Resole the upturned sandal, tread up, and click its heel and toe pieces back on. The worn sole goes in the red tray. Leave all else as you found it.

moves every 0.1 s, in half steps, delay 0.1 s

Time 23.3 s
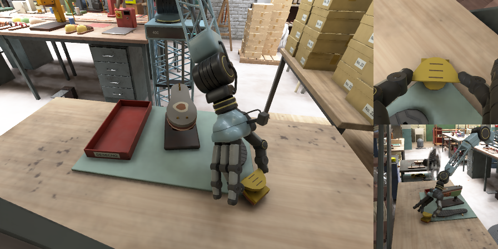C539 R542605320537575445420495440073t500451675i530603673m500547678r470598676e487483444

R497514500
R501502502499500498500
R501500502
hold
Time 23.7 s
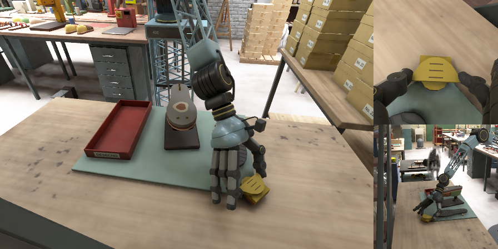C539 R542608320537574444420495440073t500451675i530603673m500547678r470598676e485485443

Rt500515499m500483498
Rt500506502m500490500r500499500
Rt500488506i500498501m500501503r500496501
Rt500468504i500492503m500530503r500495502
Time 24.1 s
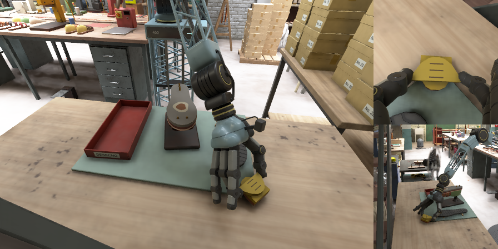C539 R542607320537574444420495440080t500445679i530600675m500549680r470595676e484485443

Rt500463500i500494502m500539500r500495502
Rt500470497m500532498
Rt500482495i500501499m500515497
Rt500490497i500503498m500508498
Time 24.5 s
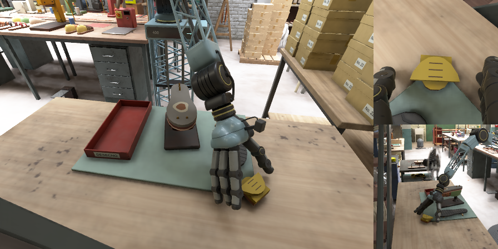C539 R542608320537574444420495440151t500412678i530589681m500586680r470591678e484485443

Rt500494497i500502498
R500498500i500503498
R500486500t500499499i500505496
R498470501i500506496
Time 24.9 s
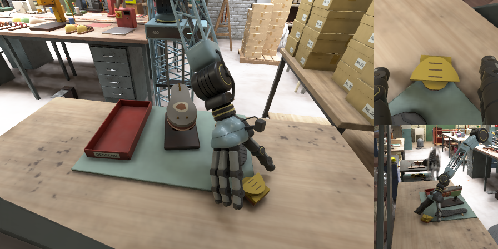C539 R542606320537574444420495440152t500407676i530588681m500590678r470591678e485484443

R495442506504504502500i500506496
R491420514509508506500t500502500i500500498m500499500r500498500
R488404524514512509500t500506500i500495499m500495499r500494500e585416556
R481400534518516511500t500509500i500491500m500492500r500491500
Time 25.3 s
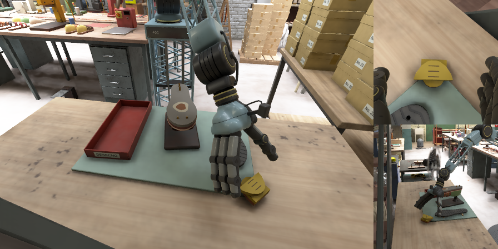C539 R540593323533578446418496443152t500410676i530588679m500588679r470588678e494472450

R467404545522520513500t500510500i500490500m500490500r500490500
R461410557525522513500t500510500i500490500m500490500r500490500
R450432570526522515500t500509500i500489500m500489500r500490500e586446568
R442450579527522512500t500507499i500490499m500490499r500489499e578458564
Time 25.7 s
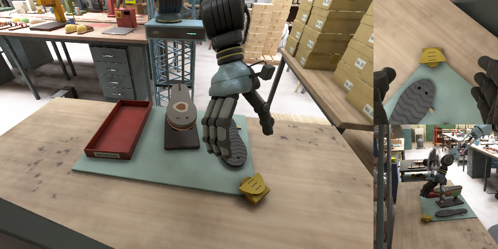C539 R532576334519588456411497455130t500422676i530575679m500575679r470575678e510457464

R438472587527522512500t500506499i500490499m500490499r500489499
R435484590526520511500t500506500i500490500m500490500r500489500
R432494592527520509500t500507500i500489500m500489500r500489500e536476538
R432498592526520508500t500508500i500489500m500489500r500489500e534482535
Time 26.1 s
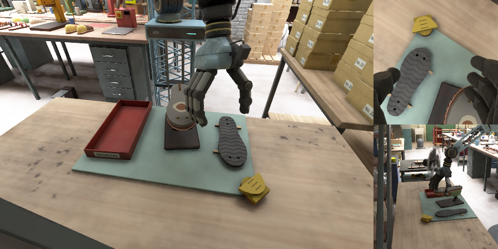C539 R518572352509595470405499468111t500429676i530562678m500562678r470562678e519450474

R436500591526518508500t500509500i500488500m500488500r500489500e523482530
R434500592525518506500t500510500i500495500m500495500r500495500
R429500592526520505500t500510500i500495500m500495500r500495500
R433500591528520504500t500510500i500496500m500497500
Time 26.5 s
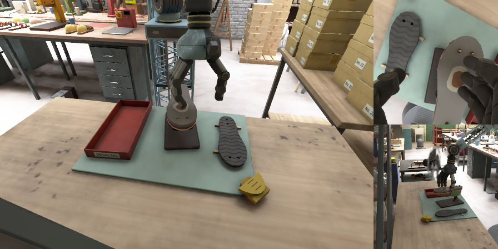C539 R503572373502599487401500483089t500440676i530552678m500552678r470552678e521445480

R440502583525518503500t500505500i500499500m500499500r500499500
R446504571522514503500t500501500i500497500m500497500r500497500
R463512551516510501500i500499500m500499500r500499500
R481520527t500502500
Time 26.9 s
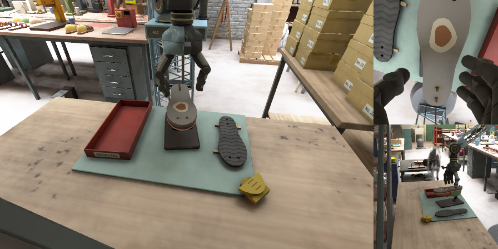C539 R495572386501600498400501491084t500443676i530550678m500550678r470550678e519442482

R493518510504502502500t500504500
hold
Rt500501500i500499500m500499500r500499500
Rt500506500i500496500m500496500r500496500
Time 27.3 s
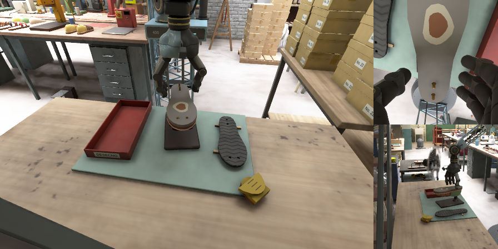C539 R494575387500600500400500492081t500446676i530550678m500550678r470550678e519443481

R498502501t500502500i500499500m500499500r500499500
R500510500502500499500t500504500i500498500m500498500r500498500
R500520500t500500499i500502500m500501500r500502500
R500526500
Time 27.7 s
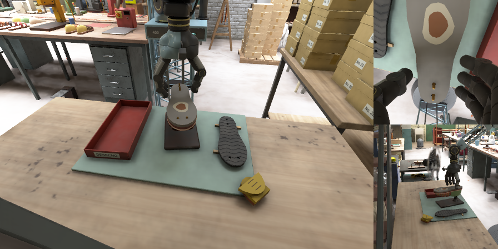C539 R494577387501600501400501492076t500449676i530548678m500548678r470548678e519444480

R501526502t500499500
R501516502m500501500
hold
hold
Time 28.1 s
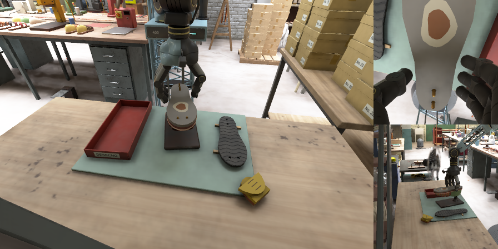C539 R494580387501600501400501492078t500448676i530549678m500549678r470549678e520446478

Rt500501500i500499500m500499500r500499500
R500500500t500505500i500495500m500495500r500495500
Rt500508500i500492500m500492500r500492500
Rt500511500i500489500m500489500r500489500
Rt500512500i500488500m500488500r500488500
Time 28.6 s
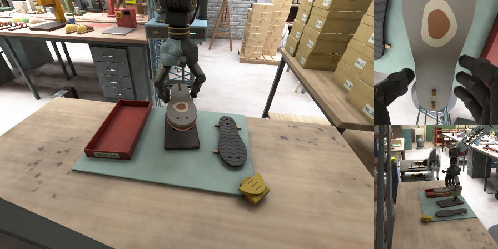C539 R494580387501600501400501492062t500455676i530542678m500540678r470541678e520445478

Rt500507500i500489500m500495500r500489500
Rt500508498i500497499m500498499r500499499
Rt500518496i500493498m500494498r500496499
Rt500527493i500488497m500489498r500491498
R500492500m500488498r500489498
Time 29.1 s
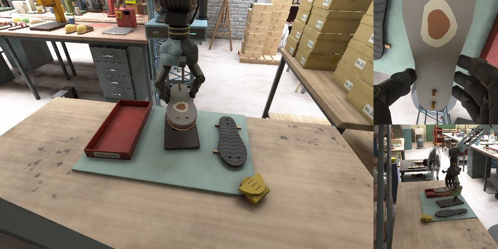C539 R494580387500600501400501492059t500458676i530541678m500539678r470540678e520446478

R498484501t500526493i500484497m500486497r500486497
R497476500m500485497
R500472500
R500472500r500487498
